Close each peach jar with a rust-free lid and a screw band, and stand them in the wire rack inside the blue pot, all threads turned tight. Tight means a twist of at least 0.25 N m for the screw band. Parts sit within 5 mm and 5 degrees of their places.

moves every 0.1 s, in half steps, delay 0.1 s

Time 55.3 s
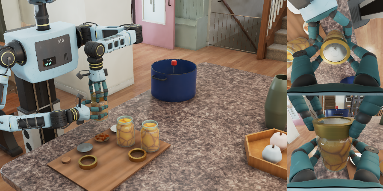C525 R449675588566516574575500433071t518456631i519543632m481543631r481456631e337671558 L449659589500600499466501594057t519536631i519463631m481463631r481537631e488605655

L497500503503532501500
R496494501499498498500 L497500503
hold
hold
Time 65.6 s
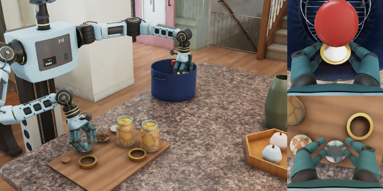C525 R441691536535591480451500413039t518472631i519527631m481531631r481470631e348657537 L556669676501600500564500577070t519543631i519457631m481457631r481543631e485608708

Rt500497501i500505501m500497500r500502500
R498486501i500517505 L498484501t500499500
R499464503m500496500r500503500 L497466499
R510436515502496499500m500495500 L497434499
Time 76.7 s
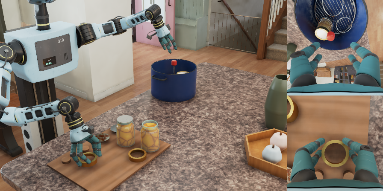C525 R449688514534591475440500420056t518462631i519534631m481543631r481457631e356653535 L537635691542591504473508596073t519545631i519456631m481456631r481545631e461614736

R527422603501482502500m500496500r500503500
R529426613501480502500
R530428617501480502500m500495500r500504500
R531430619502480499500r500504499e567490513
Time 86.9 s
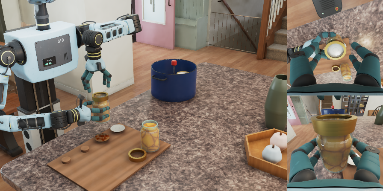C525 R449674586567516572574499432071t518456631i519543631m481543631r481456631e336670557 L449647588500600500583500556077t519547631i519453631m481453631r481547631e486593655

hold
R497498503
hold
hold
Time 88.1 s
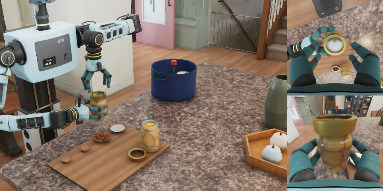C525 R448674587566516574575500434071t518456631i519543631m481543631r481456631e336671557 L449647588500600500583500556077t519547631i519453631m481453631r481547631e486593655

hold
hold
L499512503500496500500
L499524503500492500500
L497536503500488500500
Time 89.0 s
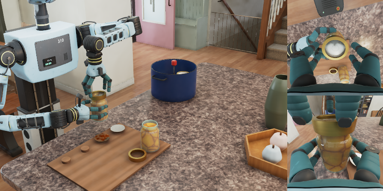C525 R448674587566516574575500434071t518456631i519543631m481543631r481456631e336671557 L449655588500600500578500563077t519547631i519453631m481453631r481547631e487596655

L497512503
hold
hold
hold
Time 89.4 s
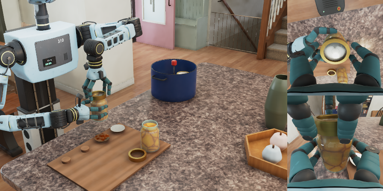C525 R448674587566516574575500434071t518456631i519543631m481543631r481456631e336671557 L449657589500600500576500565077t519547631i519453631m481453631r481547631e487597655

Lt500495500i500505500m500505500r500495500
hold
Lt500495500m500505500r500495500
Lt500495500i500505500m500505500r500495500
Lt500495500i500505500m500505500r500495500
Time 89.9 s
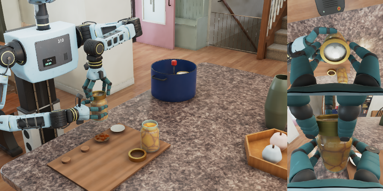C525 R448674587566516574575500434071t518456631i519543631m481543631r481456631e336671557 L449657589500600500576500565067t519541631i519458631m481458631r481542631e487597655

L499498503500502500500t500495500i500505500m500505500r500495500
Lt500499500i500505500m500501500r500495500
Lt500495500i500507500m500507500r500493500
L499498503500510500500t500486498i500522497m500522497r500479497
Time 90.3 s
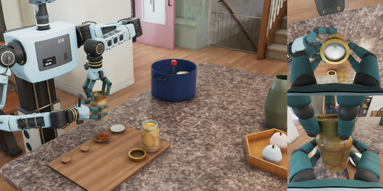C525 R448674587566516574575500434071t518456631i519543631m481543631r481456631e336671557 L449657589500600500577500564062t519539631i519461631m481460631r481539631e487597655

L499498503500546500500t500477495i500535491m500536491r500466491
L499498503500586500500t500475494i500538489m500539489r500462489
L498498501498618501500
L496498501498632501500
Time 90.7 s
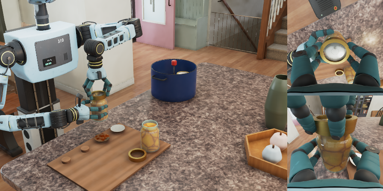C525 R448674587566516574575500433071t518456631i519543631m481543631r481456631e336671557 L449657589499600500595500532057t519536630i519462631m481462631r481537631e487598655

L497498503499636498500
L497498503499638498500
L497498503500638500500
L497496503500638500500
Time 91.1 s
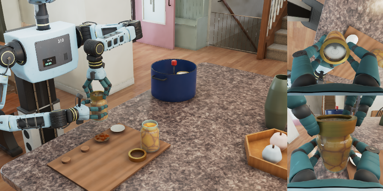C525 R448674587566516574575500434071t518456631i519543631m481543631r481456631e336671557 L449657588500600500590500456057t520536630i519462631m481462631r481537631e487601655

L497496503500638500500
L497498503500638500500
L497498503500638500500
L497498503500638500500
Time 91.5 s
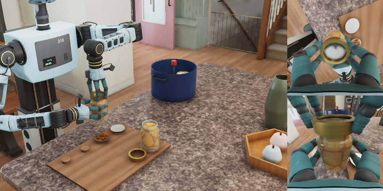C525 R448674588566516574575500434071t518456631i519543631m481543631r481456631e336671557 L449657588500600500533500406057t520536630i519462631m481462631r481537631e488603654

L497496503500636500500
L497498503501636502500
L497498503501638502500
L497498503500638500500
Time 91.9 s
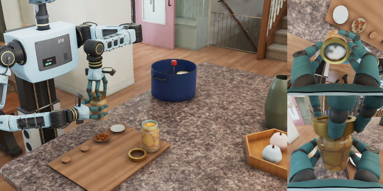C525 R448674588566516574575500434071t518456631i519543631m481543631r481456631e336671557 L449658588500600500457500410057t520536630i519462631m481462631r481537631e488605654

L499500503500638500500
L497500503500638500500
R498498501 L497500503502638499500
L497502503500638500500
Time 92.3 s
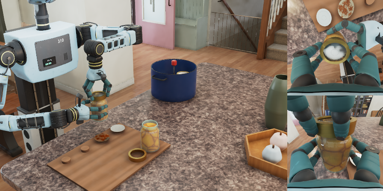C525 R448674587566516574575500434071t518456631i519543631m481543631r481456631e336671557 L449658588500600500406500466057t520536630i519462631m481462631r481537631e488606654

L499502503500638500500
L500502504500638500500
L500504504500638500500
L500504504500638500500
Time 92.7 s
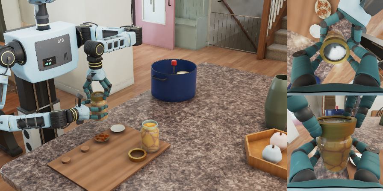C525 R448674587566516574575500433071t518456631i519543631m481543631r481456631e336671557 L449658588500600499409500542057t520536630i519462631m481462631r481537631e488608654

L499504503500638500500
L499504503502638499500
L499502503502636499500
L497502503502636499500
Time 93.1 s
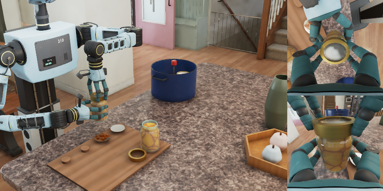C525 R448675587566516574575500433071t518456631i519543631m481543631r481456631e336671557 L449659588500600500465500594057t520536630i519462631m481462631r481537631e488609654

L497502503500638500500
L499500503500632500500
L499500503500594500500t499477495i501537489m501538489r501463489
L499500503502552499500i501537489m501538489r501463489
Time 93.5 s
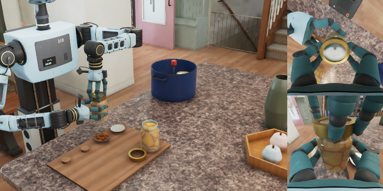C525 R448674587566516574575500433071t518456631i519543631m481543631r481456631e336671558 L449659588499600499536501593057t520536630i519462631m481462631r481537631e488609654

Li501537489m501538489r501463489
Li501537489m501538489r501463489
Li501537489m501538489r501463489
Li501537489m501538489r501463489
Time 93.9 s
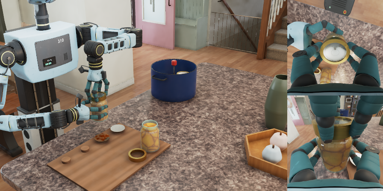C525 R448674587566516574575500433071t518456631i519543631m481543631r481456631e336671558 L449659588500600500543500590059t519537631i519462631m481461631r481538631e488609654

Lt499488499i501520497m501520497r501481497
Lt500499500i500499500m500499500r500501500
L499500503500498500500t500502500i500498500m500498500r500502500
Lt500504500i500496500m500496500r500504500
L499500503500474500500t500509500i500492500m500492500r500508500
L499500503500430500500t499510500i500492500m500492500r500509500
L497500503500388500500t499506500i500495500m500496500r500505500
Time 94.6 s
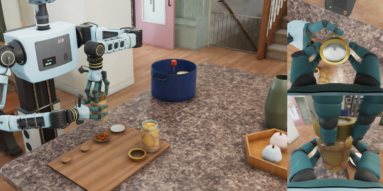C525 R448674587566516574575500434071t518456631i519543631m481543631r481456631e336671557 L449659588499600500537500593070t519543631i519456631m481456631r481543631e488610654

L497498503500364500500i500499500
L497498503500356500500m500501500
L499498503500354500500t500499501
L499498503500354500500m500501500
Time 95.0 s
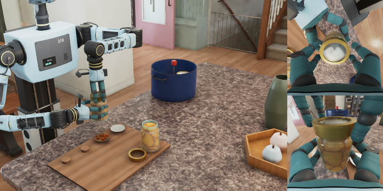C525 R448674587566516574575500434071t518456631i519543631m481543631r481456631e336671557 L449659589499600500455500589077t518547631i519453631m481453631r481546631e488609654

L499498503500354500500t500499500
L499498503500354500500e500492500
Re502498493 L496498501502352499500
L496498501502352499500
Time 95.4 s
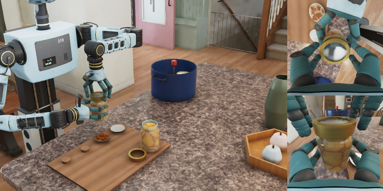C525 R448674587566516574575500434071t518456631i519543631m481543631r481456631e336670557 L449659588499600500404499527076t519546631i519453631m481454631r481546631e488609654

L497500503500352500500
L499498503499354498500e501490504
L499498503500354500500
L499498503500378500500
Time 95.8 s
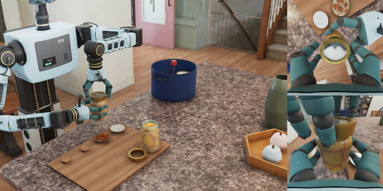C525 R448674587566516574575500434071t518456631i519543631m481543631r481456631e336670557 L449659588500600500416500447076t519546631i519453631m481454631r481546631e488608654

L499498503500422500500
hold
hold
hold
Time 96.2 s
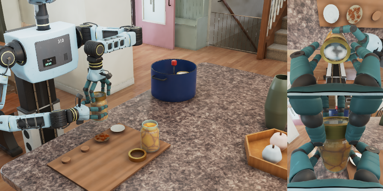C525 R448674587566516574575500434071t518456631i519543631m481543631r481456631e336670557 L449659588500600500438500421076t519546631i519453631m481454631r481546631e488607654

hold
L497500503500500500500t500494500i500504500m500505500r500495500
hold
Li500504500
L498498501500502500500t500495500i500504500m500505500r500495500
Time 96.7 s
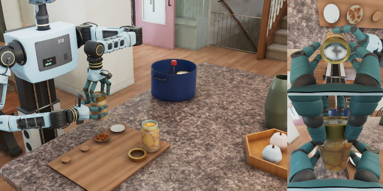C525 R448674587566516574575500434071t518456631i519543631m481543631r481456631e336670557 L449659589500600500439500421069t519541631i519456631m481457631r481543631e488607654

Lt500499500i500504500m500505500r500495500
L499498503i500504500m500505500r500495500
L499500503500502500500t500501500i500505500m500501500r500495500
Lr500500499
L499502503500508500500t500499500i500501500m500502500r500499500
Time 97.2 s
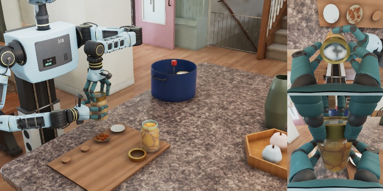C525 R448674587566516574575500434071t518456631i519543631m481543631r481456631e336670557 L449659588499600500438500422064t519540631i519460631m481461631r481539631e488607654

L497502503499540498500t500489499i500515498m500516498r500484498
L497502503499578498500t500479497i500529494m500530494r500470494
L497504503500608500500t500474495i500538489m500538489r500461489
L499504503500622500500
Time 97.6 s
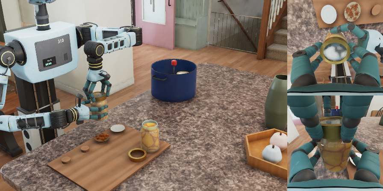C525 R448674587566516574575500433071t518456631i519543631m481543631r481456631e336670557 L449659588500600500420500440059t519537631i519462631m481463631r481537631e488608654

L499504503500624500500
L499504503498626501500
L499502503498626501500
L499502503500626500500
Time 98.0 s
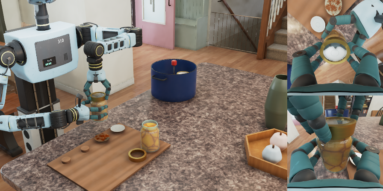C525 R448675587566516574575500433071t518456631i519543631m481543631r481456631e336670557 L449659588500600500400500498058t519537631i519462631m481463631r481536631e488609654

L497502503500626500500
L497502503500626500500
L497502503501626502500
L499500503501622502500
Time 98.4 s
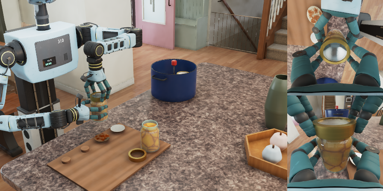C525 R448675587566516574575500434071t518456631i519543631m481543631r481456631e336670557 L449659588501600499429501570058t519537631i519462631m481463631r481536631e488609654

L499502503501606502500
L499502503501584502500
L497500503500560500500
L497500503502540499500
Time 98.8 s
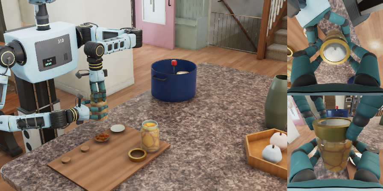C525 R448674587566516574574500433071t518456631i519543631m481543631r481456631e336670557 L449660588500600499479501598058t519537631i519462631m481463631r481537631e488610654

L497500503502524499500
hold
hold
hold
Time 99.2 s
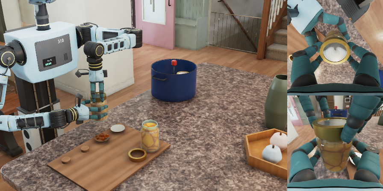C525 R448674587567516572573500432071t518456631i519543631m481543631r481456631e335671557 L449659588501600499490501600058t520536631i519462631m481463631r481537631e488610654

hold
R499498503t500513500i500480498m500480498r499520499
Rt500501500i500501500m500501500r500500501 L497500503501506502500
Rt500498500i500502500m500502500r500498500
Rt500496500i500504500m500504500r500497500
R498498501t500491500i500510500m500511500r500491499
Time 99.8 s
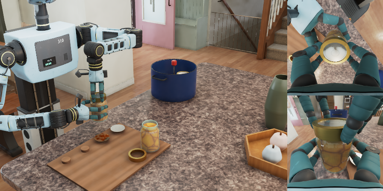C525 R448674587567516573574500432075t518453631i519545631m481544631r481453632e336671557 L449660588500600499491501600058t519537631i519462631m481463631r481536631e488610654

Rt500491500i500510500r500491499
Rt500494500i500507500m500507500r500492499
Rt500499500r500498500
R489496494r500501500 L499480503500498500500
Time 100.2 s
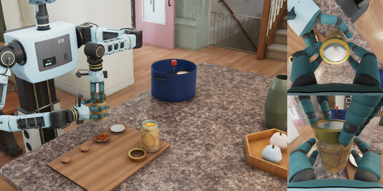C525 R448674587566516574575500433093t518445631i519554631m481554631r481444631e336670557 L449660588500600500493500600058t519537631i519462631m481463631r481536631e488610654

R474488478500504500500 L500458504500494500500i501538489m501537489r501463489
R465484460497508508500 L505424509500486500500
R469480448492514523500 L512394519500476500500
R490486452487520537500 L522366528500468500500
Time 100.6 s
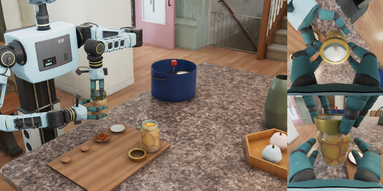C525 R446673584567517572573500432092t518446631i519554631m481554631r481445631e333669556 L449655589500600500490500599058t519537631i519462631m481463631r481536631e488608654

R521496471485526549500 L529356536500462500500i501538489m501537489r501463489e501418536
R547506488482532554500 L539356545500458500500i501538489m501537489r501463489e497400553
R559512498480538555500 L546366557500454500500i501538489m501537489r501463489e494400569
R563514501479544551500 L559388574500454500500i501538489m501537489r501463489e494416590
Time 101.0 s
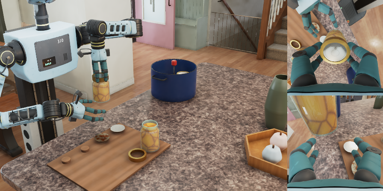C525 R447673578569539562563511423092t518446631i519554631m481554631r481445631e334663547 L453634593500600500470500595058t519537631i519462631m481463631r481536631e488597660

R565512503478548547500 L571422590500456500500i501538489m501537489r501463489e499450608
R566512504476552544500 L583454603500460500500i501538489m501537489r501463489e503484619
R568512504477554541500 L591478613502462499500i501538489m501537489r501463489e505512623
R568514504476558537500 L596490615503464501500i501538489m501537489r501463489e500526622
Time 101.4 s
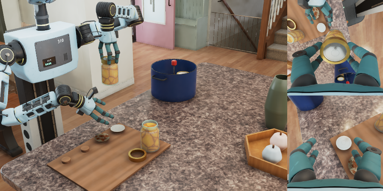C525 R458676577566564539538515409092t518446631i519554631m481554631r481446631e349664544 L464620606500600499448501585058t519537631i519462631m481463631r481536631e488587676

R568516504474560532500 L596496615503464501500i501538489m501537489r501463489e492532619
R559514503475556525500 L594496616502466499500i502538489m501537489r501463489
R546510503479546519500 L592496615502466499500i502538489m502537489r502463489
R529504504485532512500 L592496615502466499500i502538489m502537489r502463489
